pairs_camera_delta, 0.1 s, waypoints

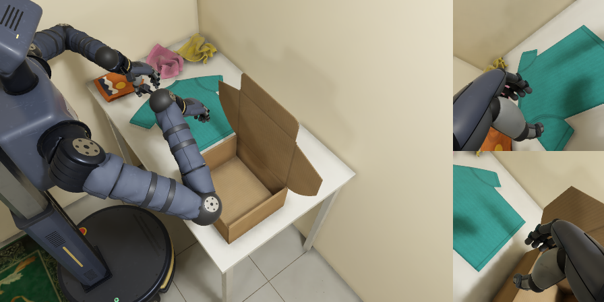R -121 -94 1211, 0 59 81, 64 -62 45, 56, tips 15 11 124, 21 81 125, 4 83 125, -12 83 122, -28 88 109. L -292 -230 1351, 1 59 81, -75 54 -39, 56, tips 15 -11 124, 21 -81 126, 4 -83 125, -12 -83 122, -28 -88 109. Base. Camera 1933, 0 -59 -81

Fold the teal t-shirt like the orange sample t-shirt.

R: position x=-15 y=+3 z=+34 rotation rx=+0.2 ry=+0.4 rz=+0.0 grip=-23 thumb thumb_x=+0 thumb_y=+13 thumb_z=+0 index index_x=+0 index_y=-9 index_z=+0 middle middle_x=+0 middle_y=-14 middle_z=+0 ring ring_x=+0 ring_y=-11 ring_z=+0 little little_x=+0 little_y=-14 little_z=-1 | L: position x=-23 y=+13 z=+24 rotation rx=-0.5 ry=-0.5 rz=-1.0 grip=-23 thumb thumb_x=+0 thumb_y=-13 thumb_z=+0 index index_x=+0 index_y=+9 index_z=+0 middle middle_x=+0 middle_y=+14 middle_z=+0 ring ring_x=+0 ring_y=+11 ring_z=+0 little little_x=+0 little_y=+14 little_z=+0 | base forward=+0 left=+0 turn_left=+0.1
